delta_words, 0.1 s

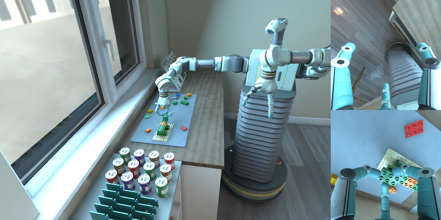R -48 747 1178, 1 100 0, -27 0 -96, 31, tips 0 -21 131, 22 11 132, -22 11 132. L 431 522 854, 0 100 0, -89 0 45, 142, tips 0 82 147, 71 -41 147, -71 -41 147. Base. Camera 841, -4 51 86, 100 7 0

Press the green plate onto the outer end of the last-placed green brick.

R down 3 tipaway 0 close 15t500504498i489496494m511496494 L right 0 tipaway 0 B500500500
